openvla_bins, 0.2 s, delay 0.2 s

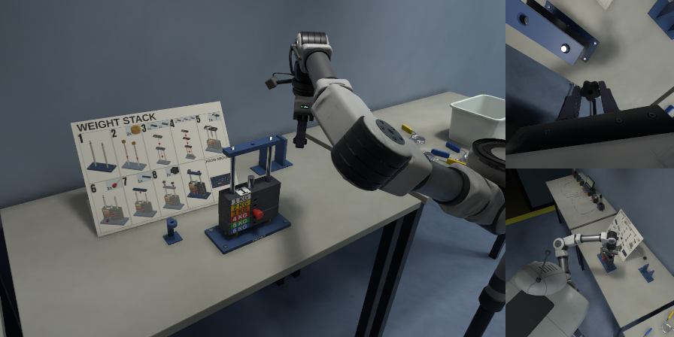R 119 -72 937, -5 87 50, 14 -49 86, 33. Base. Camera 652, 4 -87 -49

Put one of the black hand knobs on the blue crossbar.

122 122 124 128 121 125 53 128 128 128
